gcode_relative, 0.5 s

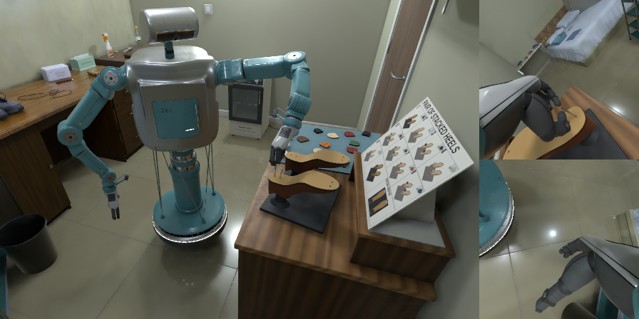R 108 -384 426, -49 -14 -86, 86 4 -50, 96, tips 15 -12 123, 21 106 124, 4 106 125. L 564 339 922, 7 -5 -100, -75 66 -9, 6, tips 17 -31 106, 19 -61 108, 7 -44 69. Base. Camera 1329 40 1476, -82 17 -55, 20 98 1

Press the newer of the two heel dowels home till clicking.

T2 G91 G1 X-4.1 Y3.7 Z-21.1 A0.2 B0.5 C0.0 S4.8
T2 M100 (index) -1.2 -0.7 -0.1
T2 M100 (middle) -0.2 0.4 2.4
